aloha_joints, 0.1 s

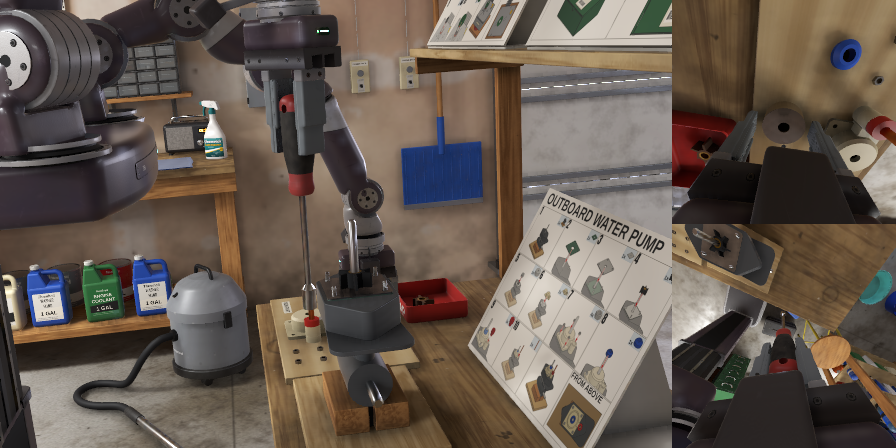R joints 23 2 16 120 0 43 -58, 331 -305 432, -1 0 -100, 58 -82 -1, 32. L joints 6 69 44 43 0 23 -96, 480 235 36, 0 0 -100, -100 -1 0, 74. Torso joints 991. Base. Camera 267 -1110 533, 12 97 -23, 99 -14 -7
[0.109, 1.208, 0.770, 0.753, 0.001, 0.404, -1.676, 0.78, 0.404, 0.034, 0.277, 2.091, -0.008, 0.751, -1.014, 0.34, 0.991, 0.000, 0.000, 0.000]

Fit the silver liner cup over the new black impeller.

[0.110, 1.212, 0.772, 0.752, 0.000, 0.397, -1.675, 0.78, 0.404, 0.033, 0.276, 2.092, -0.008, 0.752, -1.014, 0.24, 0.991, 0.000, 0.000, 0.000]
